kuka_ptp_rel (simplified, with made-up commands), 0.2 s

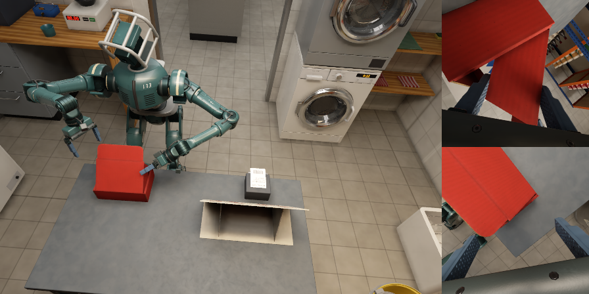R joints 113 35 -87 93 -76 92 -4, 491 -120 273, 19 15 -97, 89 -44 11, 110. L joints 64 61 -73 112 -75 27 -82, 498 108 128, 42 -82 -40, 71 2 70, 68. Torso joints 289. Base. Camera 1214 465 1194, -64 -1 -76, -6 100 4

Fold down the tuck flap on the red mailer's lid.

R: PTP_REL {A1 -0.81, A2 -6.32, A3 -0.11, A4 -7.47, A5 1.53, A6 3.91, A7 -10.51}
L: GRIP(60.6)
